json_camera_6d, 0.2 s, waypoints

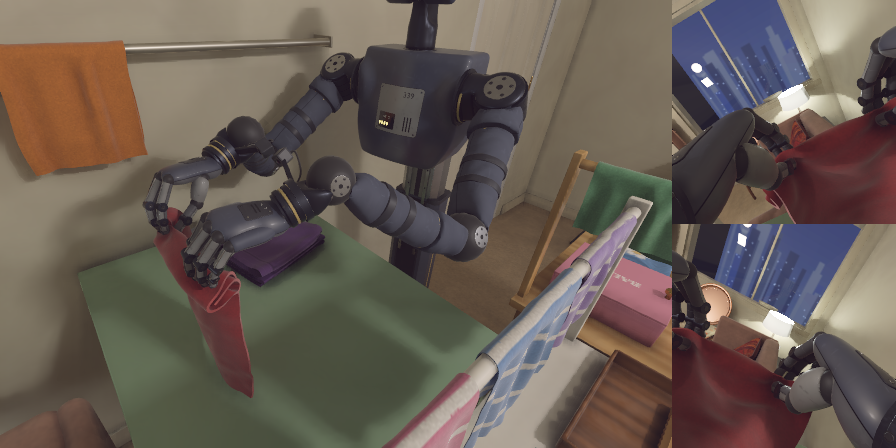R -278 5 595, -24 97 2, -65 -15 -74, 5, tips 17 39 123, 21 60 126, 4 59 126, -13 55 122, -28 54 109. L -190 62 507, -55 77 33, 65 15 75, 6, tips 17 -39 123, 21 -60 126, 4 -59 126, -13 -54 122, -28 -54 110. Base. Camera 1441, 3 -85 -53
{"right": {"position": [-0.278, 0.005, 0.595], "rotation": [0.721, 0.186, -0.668, -0.652, -0.145, -0.744], "gripper": 0.005, "thumb": [0.017, 0.039, 0.123], "index": [0.021, 0.060, 0.126], "middle": [0.004, 0.059, 0.126], "ring": [-0.013, 0.055, 0.122], "little": [-0.028, 0.054, 0.109]}, "left": {"position": [-0.190, 0.062, 0.507], "rotation": [-0.527, -0.621, 0.580, 0.649, 0.146, 0.746], "gripper": 0.006, "thumb": [0.017, -0.039, 0.123], "index": [0.021, -0.060, 0.126], "middle": [0.004, -0.059, 0.126], "ring": [-0.013, -0.054, 0.122], "little": [-0.028, -0.054, 0.110]}, "base": [0.000, 0.000, 0.000]}

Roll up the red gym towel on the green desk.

{"right": {"position": [-0.277, 0.004, 0.596], "rotation": [0.720, 0.186, -0.669, -0.652, -0.149, -0.743], "gripper": 0.000, "thumb": [0.016, 0.053, 0.118], "index": [0.021, 0.049, 0.122], "middle": [0.004, 0.054, 0.124], "ring": [-0.012, 0.054, 0.122], "little": [-0.028, 0.054, 0.109]}, "left": {"position": [-0.189, 0.061, 0.508], "rotation": [-0.525, -0.621, 0.582, 0.648, 0.151, 0.747], "gripper": 0.000, "thumb": [0.017, -0.053, 0.118], "index": [0.021, -0.049, 0.122], "middle": [0.005, -0.053, 0.124], "ring": [-0.012, -0.054, 0.122], "little": [-0.028, -0.054, 0.110]}, "base": [0.000, 0.000, 0.000]}
